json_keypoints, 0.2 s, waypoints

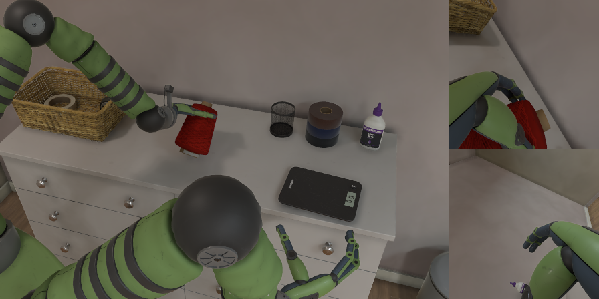R 548 -409 242, 79 59 17, 60 -80 -1, 118, tips 15 -28 141, 23 110 144, 6 110 144. L 776 176 143, 88 -28 -38, -15 -93 34, 89, tips 13 12 144, 23 -91 144, 6 -93 145. Camera 4 -708 944, 54 56 -63, 71 -70 0
{"right": {"points": [453.0, -479.8, 221.8, 506.8, -354.0, 242.6, 589.3, -464.7, 240.7], "thumb": [15.1, -27.7, 140.8], "index": [23.2, 110.2, 143.8], "middle": [6.2, 110.4, 143.8]}, "left": {"points": [670.2, 210.4, 188.2, 767.7, 125.8, 161.6, 784.2, 227.1, 124.1], "thumb": [13.0, 12.3, 144.2], "index": [23.0, -91.1, 144.0], "middle": [6.2, -92.8, 144.6]}}

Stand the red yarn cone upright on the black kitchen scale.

{"right": {"points": [452.7, -479.8, 221.9, 506.6, -354.0, 242.6, 589.1, -464.7, 240.8]}, "left": {"points": [674.1, 164.5, 198.6, 770.9, 80.2, 186.3, 796.7, 166.6, 158.9], "thumb": [16.8, -22.0, 149.8], "index": [21.1, -64.9, 140.1], "middle": [6.1, -72.8, 140.5]}}
